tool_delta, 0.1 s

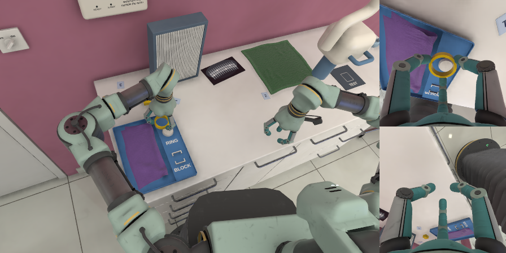R 390 730 425, 0 100 0, -61 0 -80, 35, tips 0 -25 146, 22 13 147, -22 13 147. L -30 785 490, -4 100 0, 31 1 95, 52, tips 0 33 146, 29 -17 146, -30 -17 146. Base. Camera 854, 9 85 51, 100 -10 0

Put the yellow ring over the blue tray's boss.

R500500500500500500501t500500500i500500500m500500500 L471494510501500481485t500489497i486508495m514508495 B500500500
